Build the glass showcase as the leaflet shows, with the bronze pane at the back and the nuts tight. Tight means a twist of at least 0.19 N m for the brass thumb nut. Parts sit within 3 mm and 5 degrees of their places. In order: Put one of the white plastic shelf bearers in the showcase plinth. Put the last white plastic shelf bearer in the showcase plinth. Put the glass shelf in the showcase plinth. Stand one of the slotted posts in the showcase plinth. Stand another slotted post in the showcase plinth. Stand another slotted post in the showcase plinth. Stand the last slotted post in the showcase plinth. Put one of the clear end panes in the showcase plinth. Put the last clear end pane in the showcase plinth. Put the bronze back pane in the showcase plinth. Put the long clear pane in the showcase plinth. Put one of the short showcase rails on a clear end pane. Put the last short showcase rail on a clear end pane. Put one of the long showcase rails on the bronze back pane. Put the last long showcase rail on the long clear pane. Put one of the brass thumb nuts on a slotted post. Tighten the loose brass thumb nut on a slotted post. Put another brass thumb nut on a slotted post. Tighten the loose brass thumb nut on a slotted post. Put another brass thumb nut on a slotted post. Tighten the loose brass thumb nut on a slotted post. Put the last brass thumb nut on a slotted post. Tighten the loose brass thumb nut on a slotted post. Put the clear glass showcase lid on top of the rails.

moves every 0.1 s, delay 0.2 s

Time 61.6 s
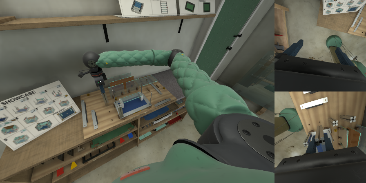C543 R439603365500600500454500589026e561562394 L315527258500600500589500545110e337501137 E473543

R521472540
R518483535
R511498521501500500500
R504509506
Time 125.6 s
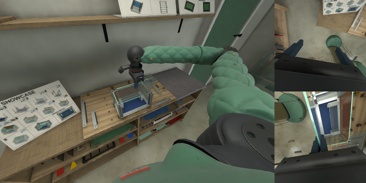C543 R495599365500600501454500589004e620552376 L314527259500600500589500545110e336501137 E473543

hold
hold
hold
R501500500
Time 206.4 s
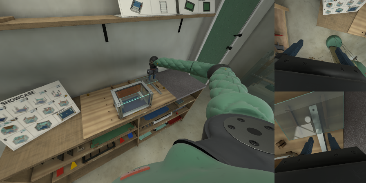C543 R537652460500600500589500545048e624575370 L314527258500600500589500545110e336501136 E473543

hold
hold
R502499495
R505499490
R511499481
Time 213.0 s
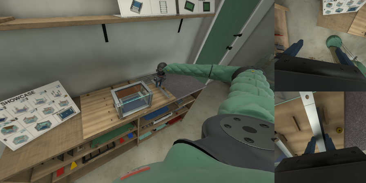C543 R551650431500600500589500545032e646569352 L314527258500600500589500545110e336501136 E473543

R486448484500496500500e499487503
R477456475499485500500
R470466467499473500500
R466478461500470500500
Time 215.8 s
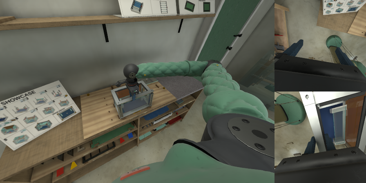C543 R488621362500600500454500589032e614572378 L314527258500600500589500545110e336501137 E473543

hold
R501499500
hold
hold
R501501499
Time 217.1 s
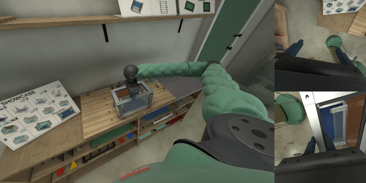C543 R488622362500600500454500589032e613573378 L314527258500600500589500545110e336501137 E473543

R501500500
R501502499
R501503499
R501503500
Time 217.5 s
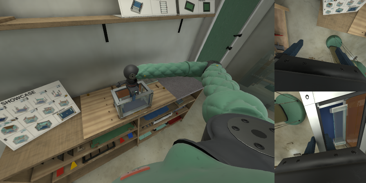C543 R488623362500600500454500589032e613573378 L314527258500600500589500545110e336501137 E473543

R501502500
R502501499
hold
R502499500
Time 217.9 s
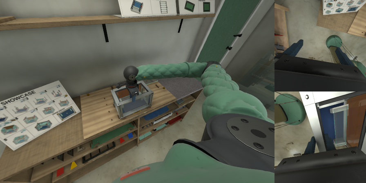C543 R488625362500600500454500589032e613574377 L314527258500600500589500545110e336501137 E473543

R501499500
R500499500
hold
R501499499
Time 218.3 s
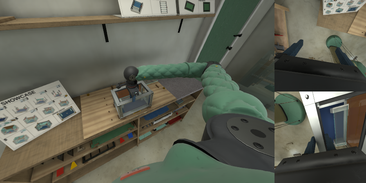C543 R488625362500600500454500589032e613574377 L314527258500600500589500545110e336501137 E473543

hold
R502500499
hold
R502500499
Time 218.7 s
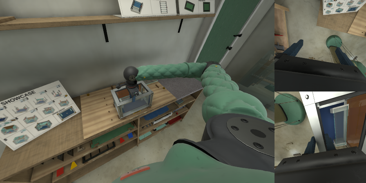C543 R488625362500600500454500589032e613574377 L314527258500600500589500545110e336501137 E473543

R502500500
R501500500
R500500500
R500501500
hold
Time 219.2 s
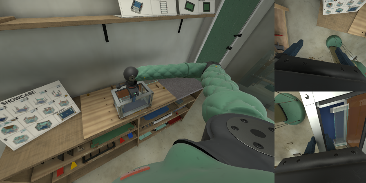C543 R488626362501600501454500589032e613574378 L314527258500600500589500545110e336501137 E473543

R501501499
hold
R501502499
hold
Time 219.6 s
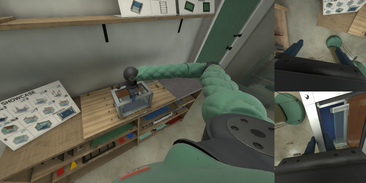C543 R488626362501600501454500589032e613574378 L314527259500600500589500545110e336501137 E473543

hold
R501501500
hold
R501500500
hold
R501500499
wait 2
R502499499
hold
R501500500
hold
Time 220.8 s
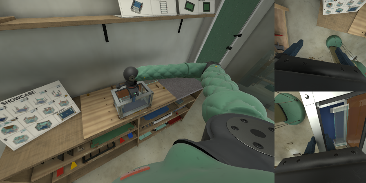C543 R488625362501600501454500589032e613574377 L314527258500600500589500545110e336501137 E473543

hold
hold
hold
R501500499
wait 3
R501500500499500502500
hold
R500499499
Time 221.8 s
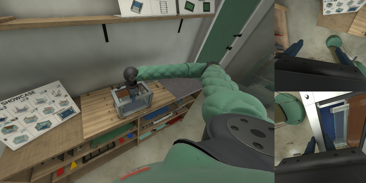C543 R488626362501600501454500589032e613574378 L314527258500600500589500545110e336501137 E473543

R500500498
hold
R501500498
R502500498
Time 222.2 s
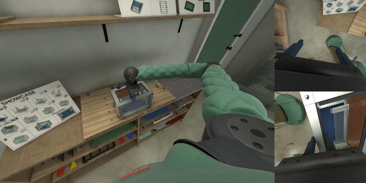C543 R488626362500600500454500589032e613574377 L314527258500600500589500545110e336501137 E473543

R502500499
hold
R501500500
R500500500
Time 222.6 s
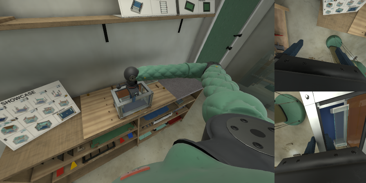C543 R488626362499600500454500589032e614574377 L314527258500600500589500545110e336501137 E473543

hold
R501500499
hold
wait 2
R501499499
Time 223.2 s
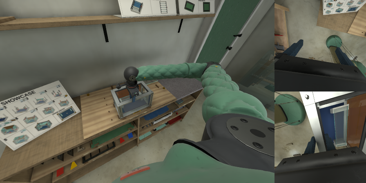C543 R488626362500600500454500589032e614574377 L314527258500600500589500545110e336501137 E473543

R501499499500501501500
R501498498
R500498498499501500500
R500498498499501500500
R500499499
hold
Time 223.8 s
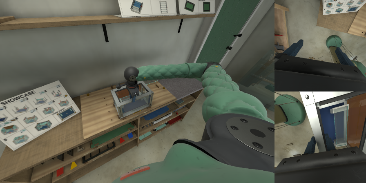C543 R488625362499600500455500589032e614574377 L314527258500600500589500545110e336501137 E473543

R500500499
hold
R500501499
hold
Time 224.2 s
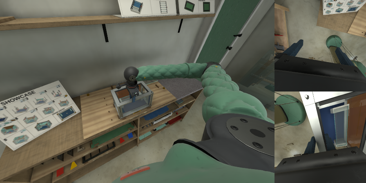C543 R488626362499600499455500589032e613574377 L314527258500600500589500545110e336501137 E473543

R501501499
R501502499
hold
R501502499500500500500
hold
hold
R501499500
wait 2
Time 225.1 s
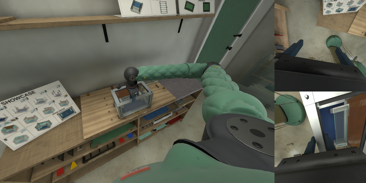C543 R488626362499600500455500589032e614575377 L314527259500600500589500545110e336501137 E473543

hold
R502498499500500500500
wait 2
R501499500
hold
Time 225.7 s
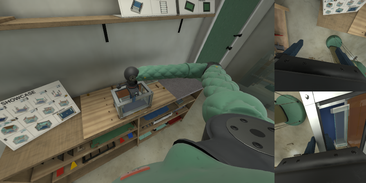C543 R488626362499600499455500589032e614574377 L314527258500600500589500545110e336501137 E473543

R501499500500500500519
hold
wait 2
R502499499
hold
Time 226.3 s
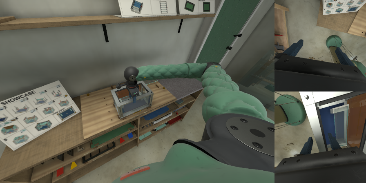C543 R488626362499600499455500589051e614574377 L314527258500600500589500545110e336501137 E473543

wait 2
R501494499
R499487501500500501489
R492477508501495501500
R484471518501488500500
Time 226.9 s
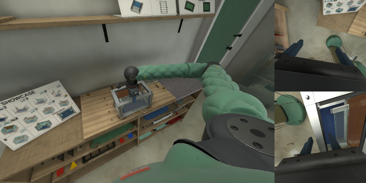C543 R488624362499600499455500589051e614574377 L314527258500600500589500545110e336501137 E473543

R472481529500478500500
R463496538500471500500
R459503543501468500500e457500518
R459505544501468500500
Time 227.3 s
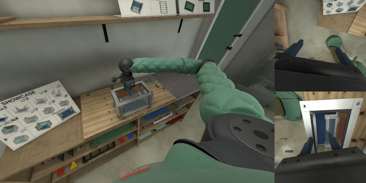C543 R478616372499600499434500575046e606571382 L314527259500600500589500545110e336501137 E473543

R461506542501469501500
R460506542501468501500
R460507541501468501500
R460511541501467501500
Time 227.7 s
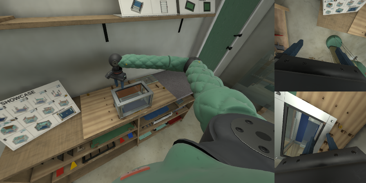C543 R460618390500600499407500536040e589571388 L314527258500600500589500545110e337501136 E473543

R464522538501469501500
R469534533501472501500
R478546523501483501500
R488552513
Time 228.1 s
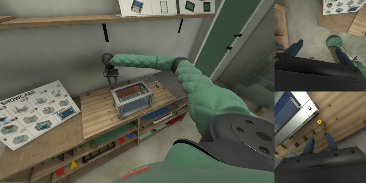C543 R443626408500600498401499489040e571573392 L314527258500600500589500545110e337501136 E473543

R496553506
R500548501501500501500
R502535499
R502521499501500500500
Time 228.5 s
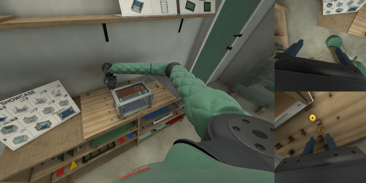C543 R438648413499600499402499479040e563582391 L315527258500600500589500545110e337501136 E473543

R501509499
hold
hold
hold
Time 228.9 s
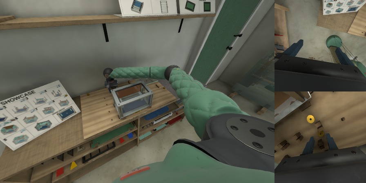C543 R438657413499600499402499479040e562587390 L314527258500600500589500545110e337501136 E473543

R502503499
R501508498
R500513498
R500514499501500500500
R501513500
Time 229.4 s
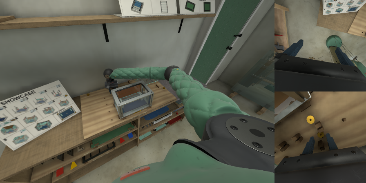C543 R438659412499600499402499479040e562588389 L314527258500600500589500545110e337501136 E473543

R501509500
R501504499
hold
R502499499500500500460
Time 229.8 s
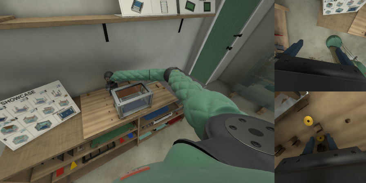C543 R438665413500600500402500479040e561590389 L314527258500600500589500545110e337501136 E473543

hold
hold
hold
hold
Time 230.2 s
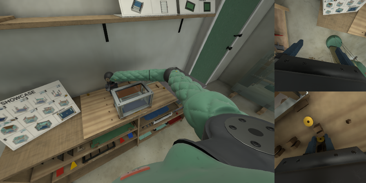C543 R438665412500600500402500479024e561591389 L314527258500600500589500545110e337501136 E473543

hold
hold
hold
R500498500
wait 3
R501492499
R501484499
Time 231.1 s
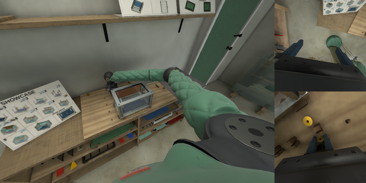C543 R437665413500600500402500479024e561591389 L314527258500600500589500545110e337501136 E473543

R501471499
R502460499
R503450496500498500500
R505449489500495500500
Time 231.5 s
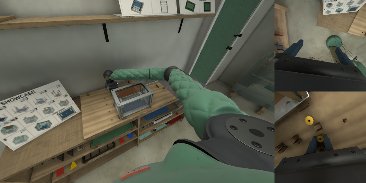C543 R437659412500600500402500479024e562588389 L314527258500600500589500545110e337501136 E473543

R508451481500486500500
R511455473499476500500
R513458468499472499500
R514460466500472499500e508477503
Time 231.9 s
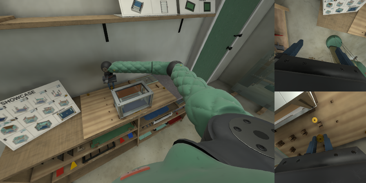C543 R439638408499600501405500469024e565578391 L314527258500600500589500545110e337501136 E473543

R514461465500472500500e507479502
R514463466499473500500
R511479472499478500500
R508498480499484499500
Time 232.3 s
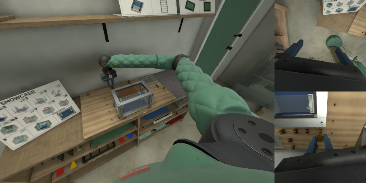C543 R444620393499600501426500432024e571568392 L314527258500600500589500545110e337501136 E473543

R505509490500491499500
R503512497500497500500
R502508499
hold
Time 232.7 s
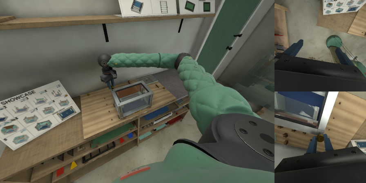C543 R447617385500600500445500416024e574567392 L314527258500600500589500545110e337501137 E473543

hold
hold
R501499500
R502501500
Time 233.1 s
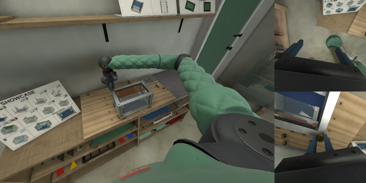C543 R448619384500600500446500416024e574568392 L314527258500600500589500545110e337501136 E473543

R502502499
R502501499
R501500499
R501500499
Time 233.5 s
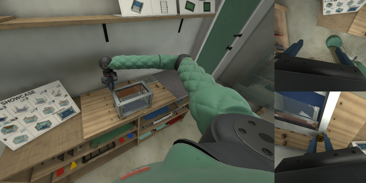C543 R448620384500600500446500416024e574569392 L314527258500600500589500545110e337501137 E473543

hold
R502499499
hold
R502499500
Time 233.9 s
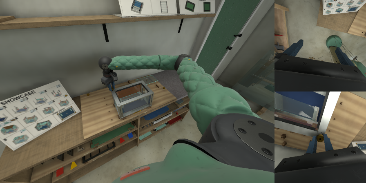C543 R448621384500600500446500416024e574569392 L314527258500600500589500545110e337501136 E473543

hold
R501500500
R501501500
R501502499
R502502499
R502501499
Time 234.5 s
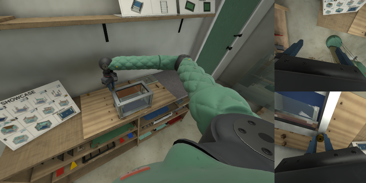C543 R448621384500600500446500416024e574569392 L314527258500600500589500545110e337501136 E473543

hold
hold
R502500499500523500500
R502500499500546500500
R502500499500555500500
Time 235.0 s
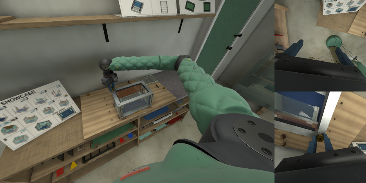C543 R448622384500600500446500416024e574570392 L314527258500600500589500545110e337501136 E473543

R502500499500554500500
R502500499500556500500
R502500499500555500500e495505500
R501500499500555500500
